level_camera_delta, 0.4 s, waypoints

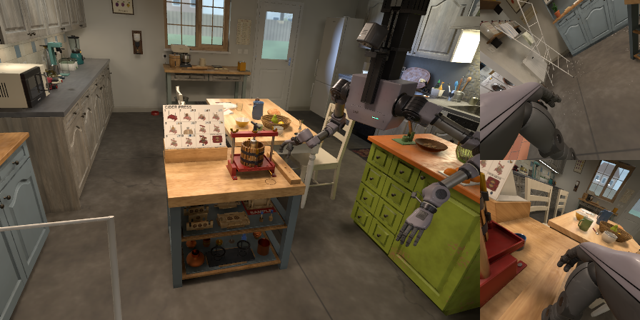R 375 816 1844, -26 96 -7, -40 -4 92, 76, tips 15 1 125, 25 92 125, 5 92 125, -11 40 66, -27 38 59. L 804 801 1002, 0 100 0, 82 0 57, 96, tips 15 12 123, 26 -105 124, 5 -106 125, -16 -106 122, -40 -102 103. Base. Camera 1653, 3 43 90, 100 -7 0

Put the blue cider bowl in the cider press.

R437490510527430482501t500500500i500499500m500500500r500500500l500500500 L500500500500500500500 B500500500
